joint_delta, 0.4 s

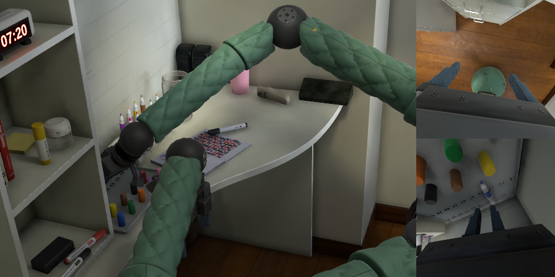R joints 112 15 -125 85 71 -48 -88, 988 33 829, 65 4 -76, 9 99 13, 21. L joints 88 52 -80 126 94 -98 74, 613 188 865, 0 0 -100, 0 -100 0, 110. Torso joints 461. Base. Camera 8 1191 1768, 42 -77 -49, -89 -45 -7

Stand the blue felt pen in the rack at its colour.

R491474490469517512376500 L500499500500500500501500 B500500500
